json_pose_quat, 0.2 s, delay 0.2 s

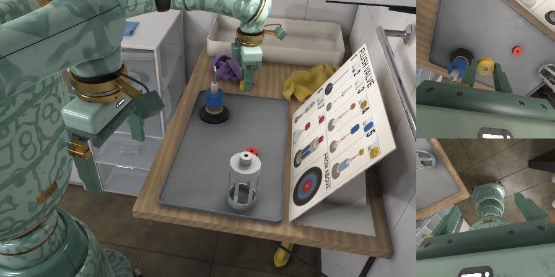R 409 -45 1123, 0 0 -100, 0 -100 0, 110. L 459 471 966, 0 0 -100, 45 -89 0, 32. Base. Camera 683 -359 1503, -28 70 -65, 93 38 0
{"right": {"position": [0.409, -0.045, 1.123], "rotation": [0.000, -1.000, 0.000, 0.001], "gripper": 0.110}, "left": {"position": [0.459, 0.471, 0.966], "rotation": [0.000, -0.973, -0.233, -0.001], "gripper": 0.032}, "base": [0.000, 0.000, 0.000]}

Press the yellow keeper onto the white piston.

{"right": {"rotation": [0.000, -1.000, 0.000, 0.000]}, "left": {"position": [0.380, 0.494, 1.010], "rotation": [0.000, -0.931, -0.366, 0.002], "gripper": 0.022}}
